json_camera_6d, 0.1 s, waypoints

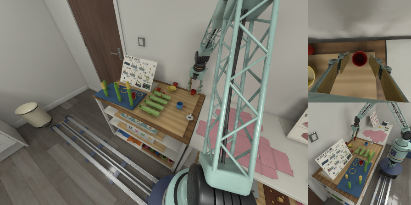R 392 -125 1015, 12 63 77, 75 44 -48, 73. Base. Head -20 43. Camera 666, 0 -73 -68
{"arm": {"position": [0.392, -0.125, 1.015], "rotation": [0.644, -0.638, 0.422, 0.755, 0.442, -0.485], "gripper": 0.073}, "base": [0.000, 0.000, 0.000], "head": [-0.348, 0.752]}

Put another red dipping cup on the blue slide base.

{"arm": {"position": [0.392, -0.124, 1.015], "rotation": [0.637, -0.640, 0.429, 0.761, 0.436, -0.480], "gripper": 0.050}, "base": [0.000, 0.000, 0.001], "head": [-0.360, 0.752]}
